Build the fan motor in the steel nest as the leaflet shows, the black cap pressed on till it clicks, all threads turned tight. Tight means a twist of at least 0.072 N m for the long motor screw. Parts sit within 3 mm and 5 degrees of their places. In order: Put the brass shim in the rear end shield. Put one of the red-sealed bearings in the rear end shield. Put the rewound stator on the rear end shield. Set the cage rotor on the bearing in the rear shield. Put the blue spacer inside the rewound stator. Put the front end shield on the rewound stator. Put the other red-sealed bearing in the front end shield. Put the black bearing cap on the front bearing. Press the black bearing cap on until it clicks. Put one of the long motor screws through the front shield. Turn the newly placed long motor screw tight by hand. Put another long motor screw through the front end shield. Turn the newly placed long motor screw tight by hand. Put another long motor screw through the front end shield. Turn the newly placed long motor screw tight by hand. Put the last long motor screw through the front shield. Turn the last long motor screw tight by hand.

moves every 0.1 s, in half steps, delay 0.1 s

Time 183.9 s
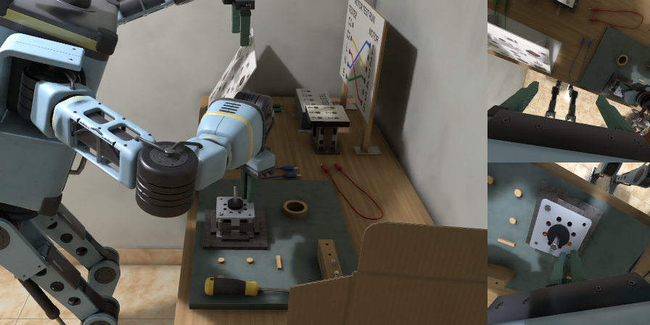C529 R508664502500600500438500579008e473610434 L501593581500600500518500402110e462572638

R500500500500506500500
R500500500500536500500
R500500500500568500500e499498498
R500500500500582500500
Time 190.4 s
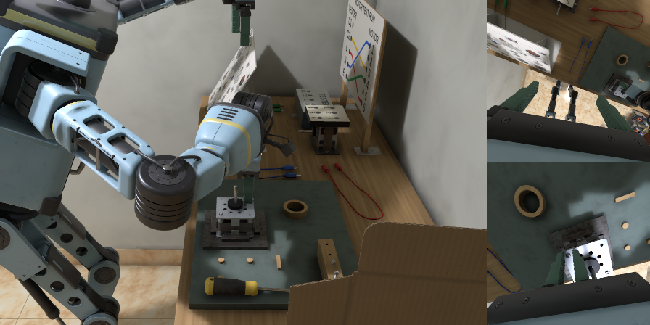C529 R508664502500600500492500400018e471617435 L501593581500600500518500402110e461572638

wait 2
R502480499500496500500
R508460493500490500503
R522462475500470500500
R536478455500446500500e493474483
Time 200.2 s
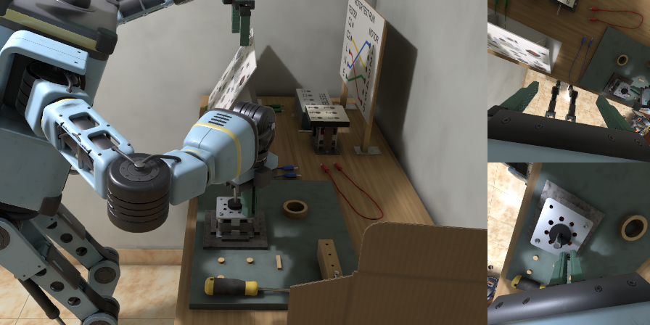C529 R508663487500600500591500541008e463611425 L500593581500600500518500402110e461572638

R499506498501610502500
R499506498501610502500
R499506498501610502500
R499506498499608503500e501502502
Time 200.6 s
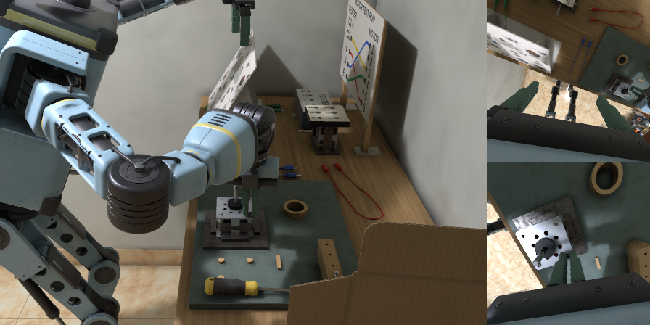C529 R508663487501600500596499471008e463612425 L500593581500600500518500402110e461572638

R499506498499610503500
R499506498501610502500
R499506498501608502500
R499506498501610502500
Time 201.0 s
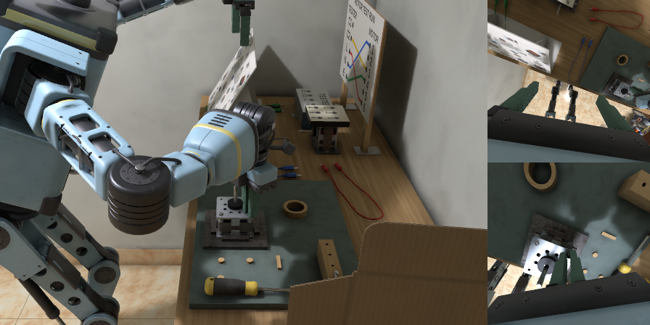C529 R508663487500600500545500411008e463613425 L500593581500600500518500402110e461572638

R497506499501610502500e499500498
R497506499501610502500
R497506499501608502500
R497506499501608502500
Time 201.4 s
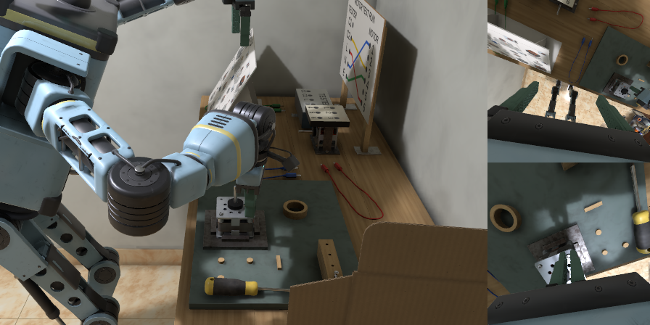C529 R508663487500600500465500407008e463614425 L501593581500600500518500402110e462572638

R497506499501610502500
R498506501501610502500
R498506501503610501500e497502499
R500506500503610501500
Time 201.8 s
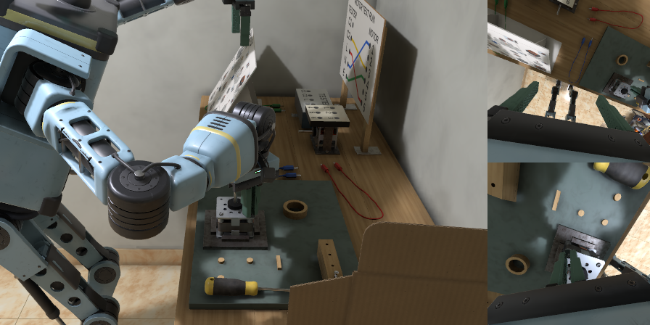C529 R508663487500600500408500462008e462615425 L500593581500600500518500402110e461572638

R500506500501610502500
R500506500501592502510
R500506500501518502508
R500504500500436500500e501492497
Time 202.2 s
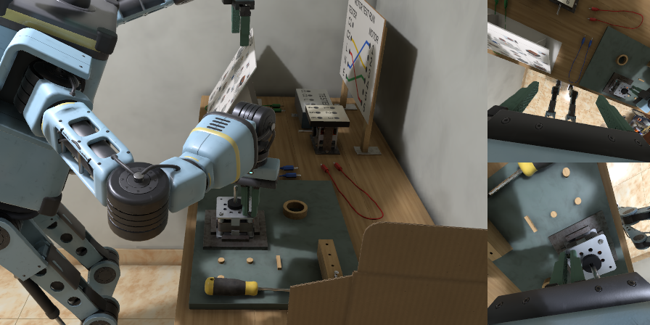C529 R508664487500600500404500529015e462616425 L500593581500600500518500402110e461572638

R500500500499398498500
R499500498499388498500
R500500500500388500500
R500500500500390500500
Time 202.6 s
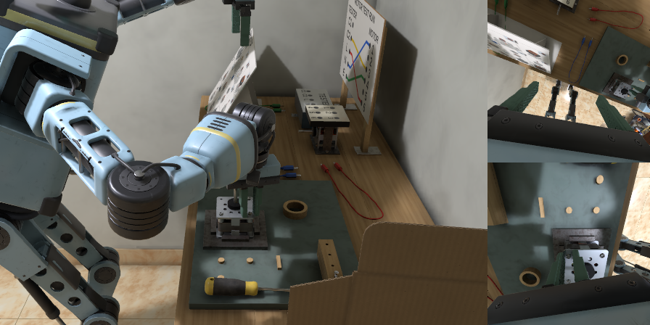C529 R508664487500600500410500456016e462615425 L500593581500600500518500402110e461572638

R500500500499390498500
R500500500499388498500e502490499
R500500500500390500500
R500500500500390500500
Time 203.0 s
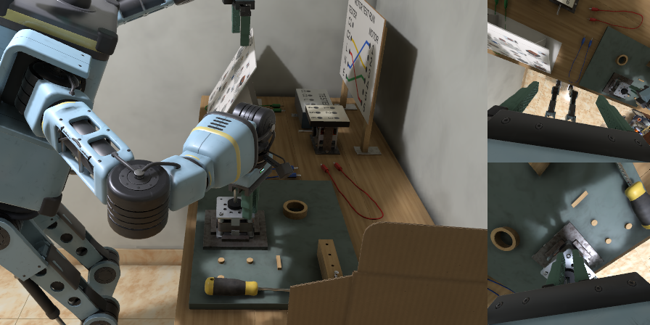C529 R508664487500600500473500404016e463613425 L500593581500600500518500402110e461572638

R500500500499390498500
R500500500499390498500
R500500500499390498500e502490499
R500500500499390498500
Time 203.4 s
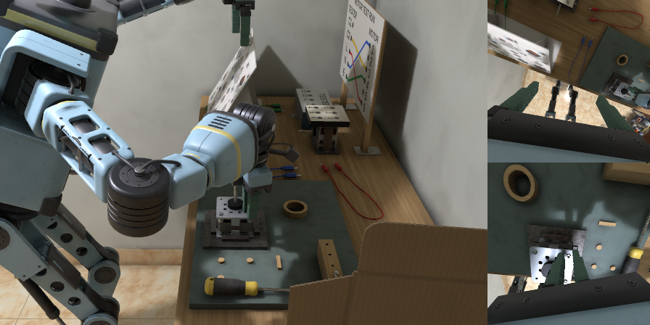C529 R508664487500600500562500422016e463612425 L501593581500600500518500402110e462572638

R500498500499390498500
R500500500498390501500
R500500500497392499500
R500500500499390498500
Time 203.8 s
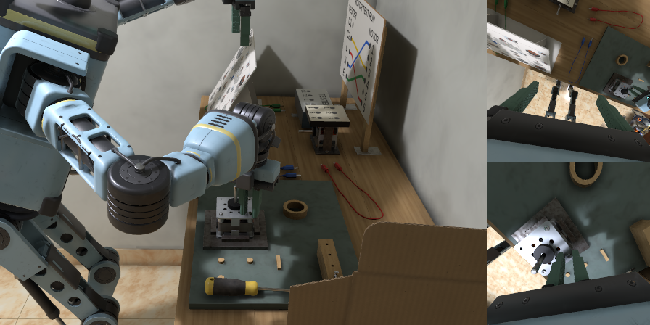C529 R508664487500600500599500483016e463612425 L500593581500600500518500402110e462572638

R500498500500390500500e498492497
R500498500500390500500
R502500499499390498500
R499502498499390498500
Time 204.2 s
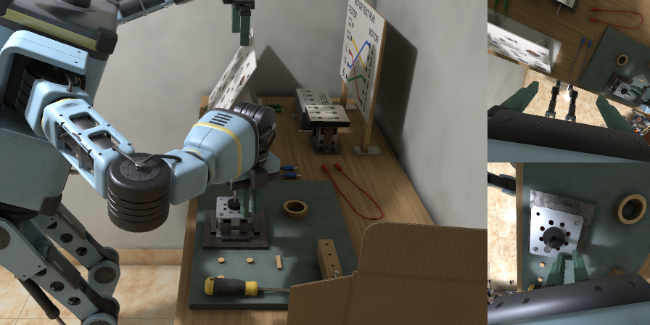C529 R508663487500600500571500570016e463611425 L500593581500600500518500402110e461572638

R500500500499390498500
R500500500500390500500e502490499
R500500500500390500500
R500498500499390498500
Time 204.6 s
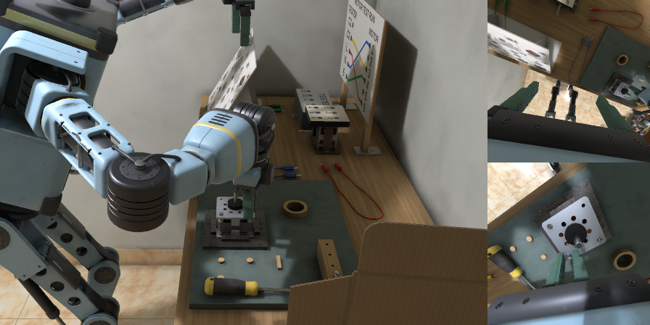C529 R508663487500600500507500600016e463610424 L501593581500600500518500402110e461572638

R500500500499390498500
R500500500500398500500
R500500500500438500500
R501500502500478500500
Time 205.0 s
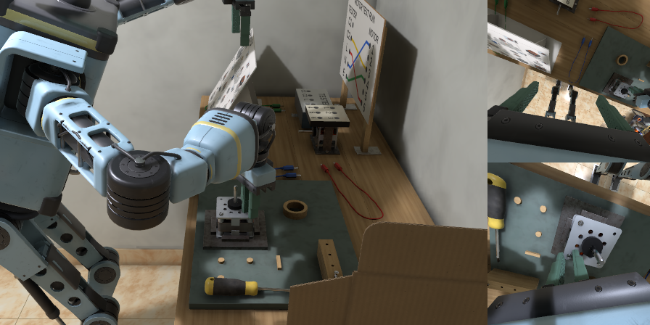C529 R508663487500600500435500576016e463610424 L501593581500600500518500402110e461572638

hold
R500500500500500500484
hold
hold
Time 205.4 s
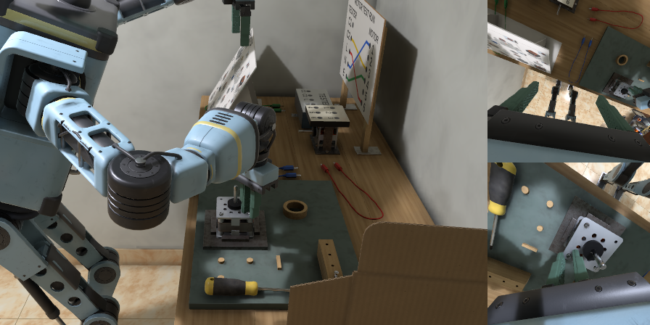C529 R508663487500600500432500573009e463610424 L501593581500600500518500402110e461572638

hold
hold
hold
R500500500500546500500
R500500500500594500500e499498498
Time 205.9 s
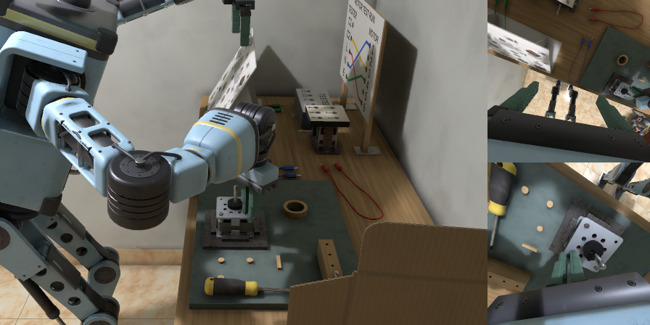C529 R508663487500600500452500588008e463610424 L501593581500600500518500402110e461572638

R500500500501610502500
R500500500501608502500
R500500500500610500500
R500500500500610500500
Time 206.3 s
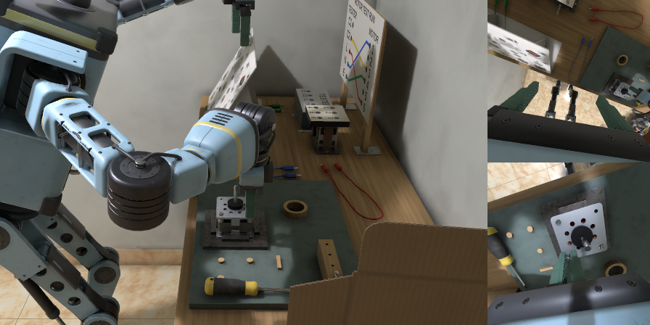C529 R508663487500600500533500594008e463611425 L501593581500600500518500402110e461572638

R500500500501610502500e500498500
R500500500501610502500
R500500500500610500500
R500500500500612500500
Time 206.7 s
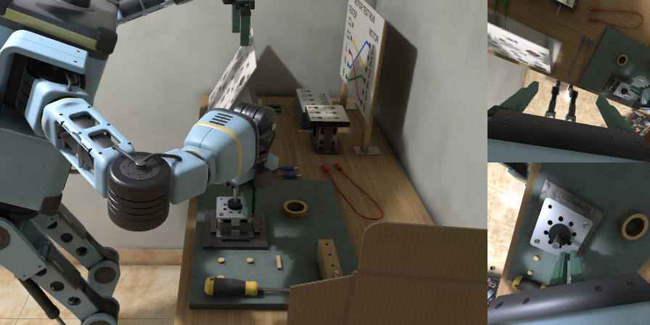C529 R508663487500600500588500548008e463611425 L501593581500600500518500402110e461572638

R500500500501610502500
R500498500503610501500e499498498
R500498500500610500500
R500498500500610500500
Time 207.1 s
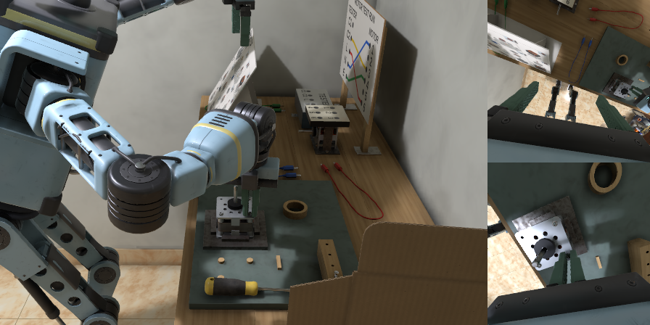C529 R508663487500600500594500467008e463612425 L501593581500600500518500402110e461572638

R500498500501610502500
R500498500503610501500
R500498500501610502500e499500498
R500498500501612502500
